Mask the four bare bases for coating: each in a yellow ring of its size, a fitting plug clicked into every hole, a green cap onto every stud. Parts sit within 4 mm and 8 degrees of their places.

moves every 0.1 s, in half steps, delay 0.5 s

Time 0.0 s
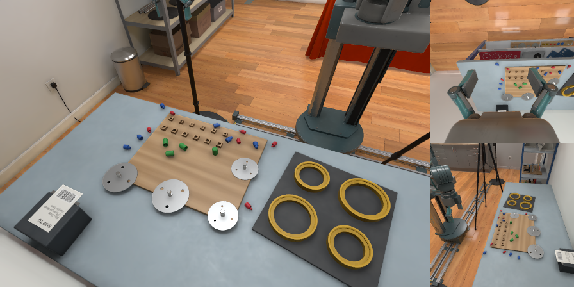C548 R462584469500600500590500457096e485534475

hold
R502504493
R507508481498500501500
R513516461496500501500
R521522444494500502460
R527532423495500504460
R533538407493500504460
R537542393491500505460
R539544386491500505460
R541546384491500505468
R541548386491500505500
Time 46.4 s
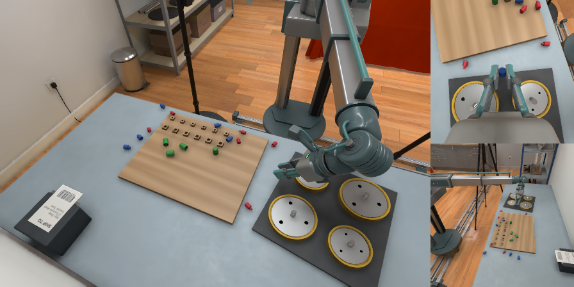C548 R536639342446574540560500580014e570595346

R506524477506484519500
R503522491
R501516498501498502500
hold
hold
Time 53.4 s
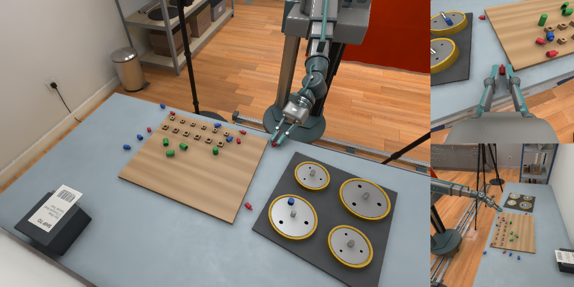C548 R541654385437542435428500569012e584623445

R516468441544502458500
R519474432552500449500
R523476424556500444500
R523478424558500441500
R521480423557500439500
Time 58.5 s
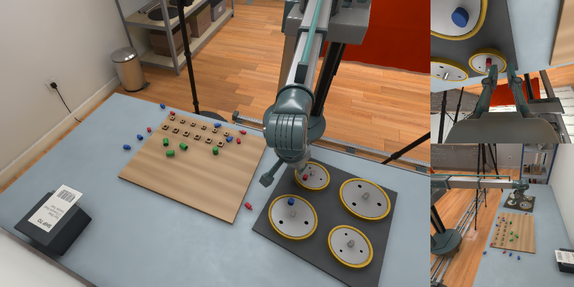C548 R545641351531591527435500576022e538590356

R410502598499524502500
R412502599499524502500
R412502599499524504500
R414506596499524504500
R417508593499524504500
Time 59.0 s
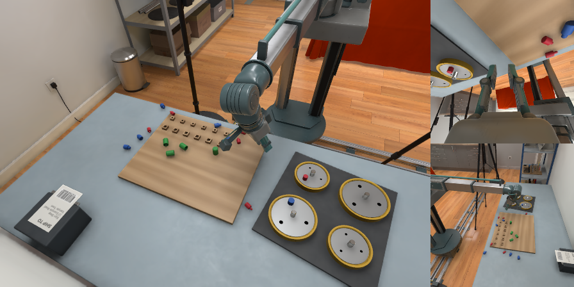C548 R525641373534592519452500587023e520589381

R428512582499522504500
R440514566499518504500
R461520545501512502500
R476522526
R491518511
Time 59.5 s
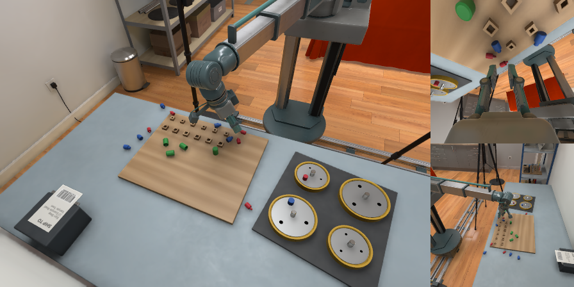C548 R505641394534593511469500595023e503589405

hold
hold
hold
R498510499
R496520499
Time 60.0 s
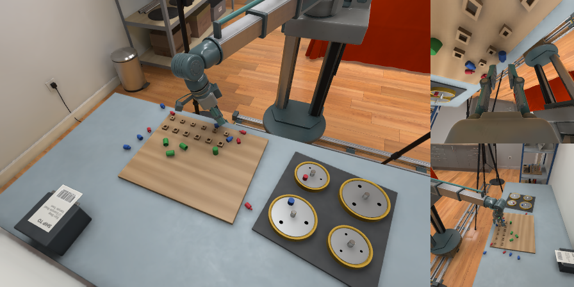C548 R495645406534594507480500598023e493591420

R494524500
R496522499
R498516501
R500512500
hold
hold
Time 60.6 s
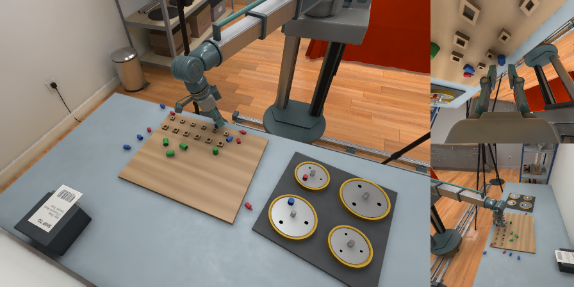C548 R494647406534594507480500598023e492594421

hold
R499502498500500500477
hold
hold
R498502501
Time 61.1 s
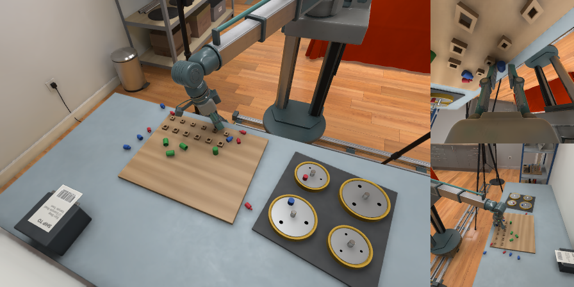C548 R494651406534594507479500598023e491597421

hold
hold
R498500501
R498488501
R501474498501502502500
